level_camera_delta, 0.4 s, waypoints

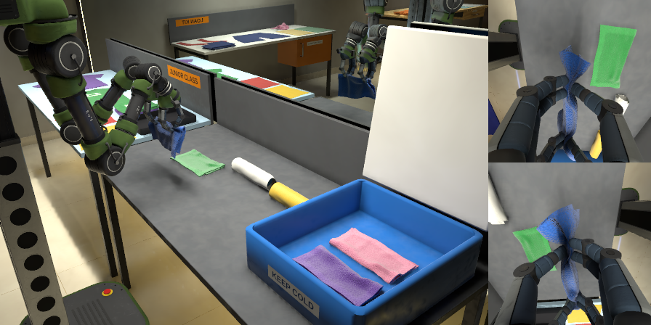R -301 591 1602, -1 100 -1, -82 -2 -58, 1, tips 0 -11 144, 12 7 146, -12 8 146. L -379 593 1710, -1 100 -1, 82 1 58, 2, tips 0 10 145, 12 -10 147, -12 -10 147. Base. Camera 1644, -2 42 91, 100 4 0

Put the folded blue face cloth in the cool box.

R512464480501500499499t500523488i500482491m500482492 L511464479501500499498t500475485i500520490m500520490 B500500500
